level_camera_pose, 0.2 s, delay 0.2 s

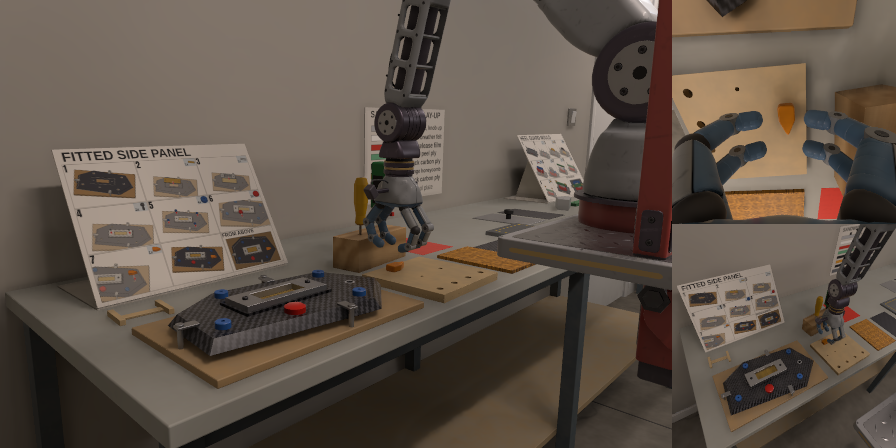R 123 249 1059, -1 100 0, -69 0 73, 40, tips 18 -28 131, 18 28 131, -18 28 131, -18 -27 130. Camera 311, 0 18 98, 100 0 0
R531562515499600500431500573040t500500500i500500500m500500500r500500500

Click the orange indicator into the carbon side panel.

R533567518499600501427499568041
